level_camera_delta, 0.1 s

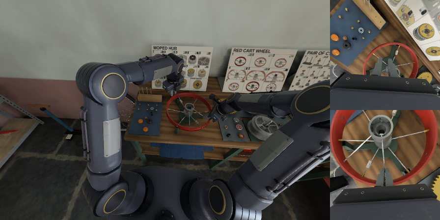R 255 598 410, -35 91 24, 57 1 82, 2. L 48 484 509, 5 97 22, 80 -17 57, 16. Base. Head 5 52. Camera 678, 0 79 62, 100 0 0

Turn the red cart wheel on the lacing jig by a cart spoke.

R504501497500500500498 L481493501514510507500 B500500500
